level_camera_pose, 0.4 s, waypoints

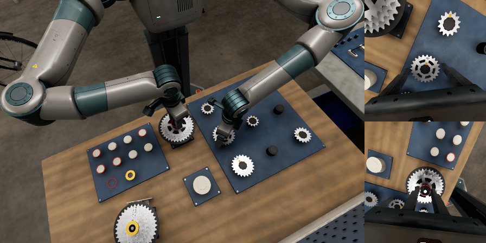R -66 662 315, 1 100 0, -56 0 83, 39. L 137 761 295, 0 100 0, 50 0 87, 112. Base. Camera 799, -5 90 43, 100 6 0
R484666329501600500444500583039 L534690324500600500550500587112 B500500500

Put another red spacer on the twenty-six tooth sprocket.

R483668329501600500444500583001
